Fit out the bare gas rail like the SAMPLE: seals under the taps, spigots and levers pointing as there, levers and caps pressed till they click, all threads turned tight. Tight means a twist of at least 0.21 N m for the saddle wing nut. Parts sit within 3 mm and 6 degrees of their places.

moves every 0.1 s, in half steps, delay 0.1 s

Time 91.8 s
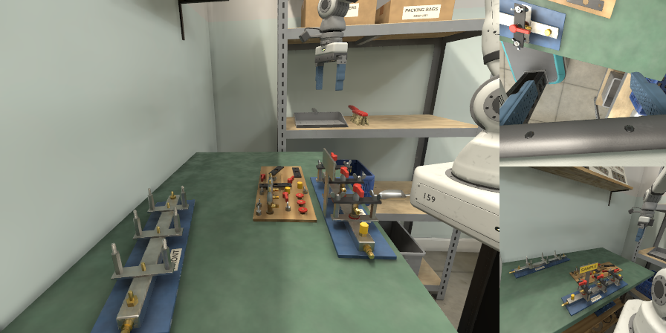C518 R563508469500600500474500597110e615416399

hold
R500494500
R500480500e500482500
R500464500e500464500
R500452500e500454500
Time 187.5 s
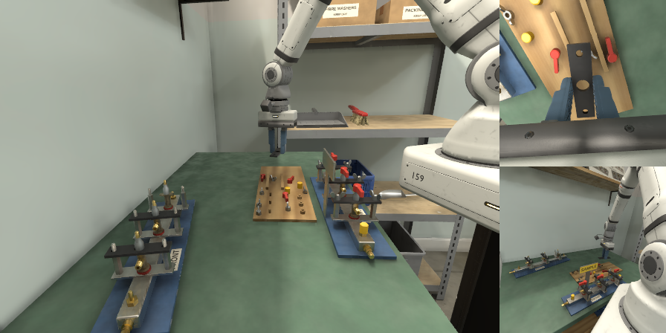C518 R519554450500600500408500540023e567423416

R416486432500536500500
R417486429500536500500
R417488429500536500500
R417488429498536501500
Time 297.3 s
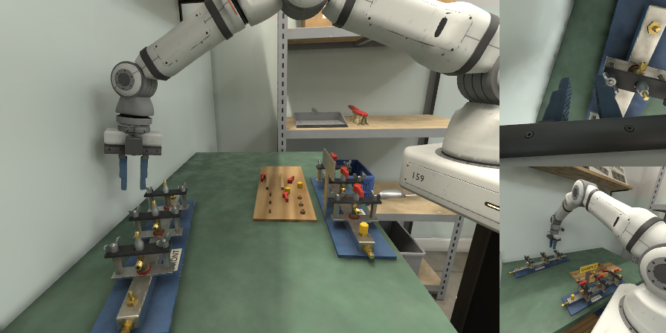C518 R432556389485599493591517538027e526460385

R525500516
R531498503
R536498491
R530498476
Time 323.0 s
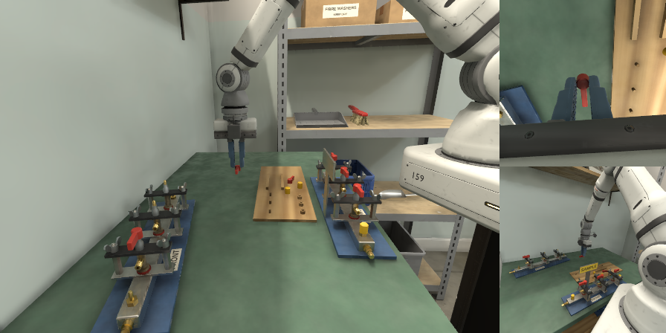C518 R489556423500600501600500495014e550430402

R448478415498494501500
R448480415500494500500
R445482414500492500500
R445482414498492501500
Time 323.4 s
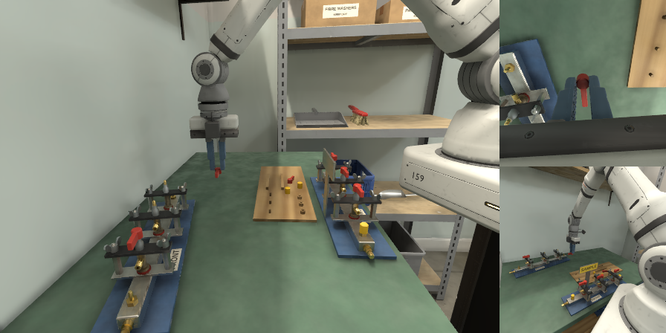C518 R477552404500600501600500500014e547431392

R447482413498494501500
R447484413500494500500
R445486414500494500500
R446488416498494501500
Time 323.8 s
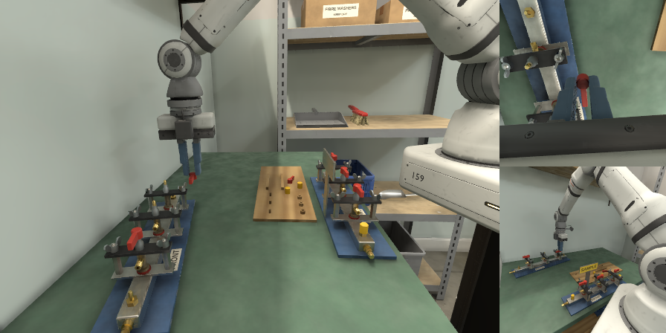C518 R465548386500600501600500505014e542434382

R453492423498494501500
R461494435500494500500
R468498447
R475500459498496501500
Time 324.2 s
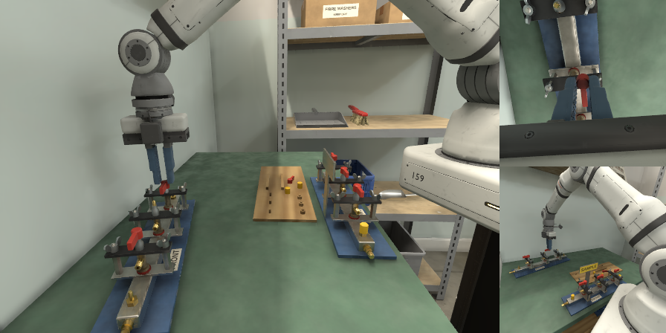C518 R456546370500600500600500510014e537441374

R483504473
R489504484
R495504491
R499504498
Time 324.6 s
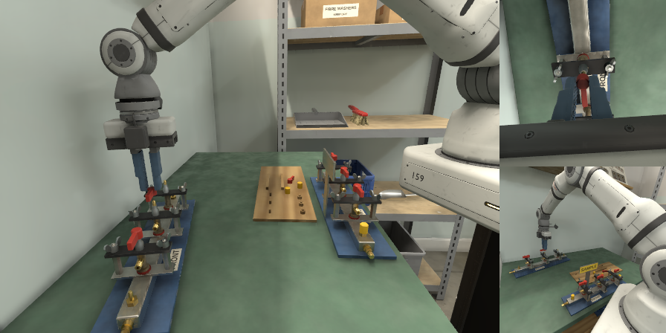C518 R452547365500600500599500511014e535444370

hold
hold
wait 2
R500502500
R502506499
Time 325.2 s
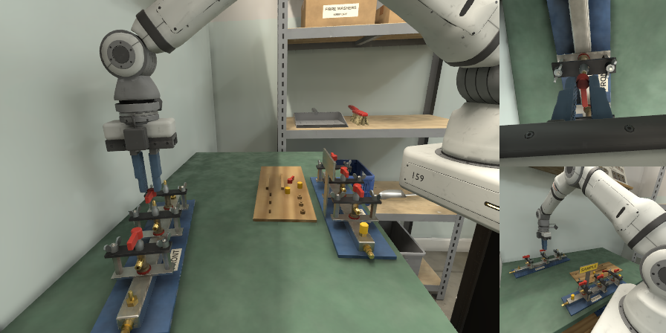C518 R452548365500600500599500511014e535445370

R502508499
R502506499502498499500
R500508500
R500510500500500500500
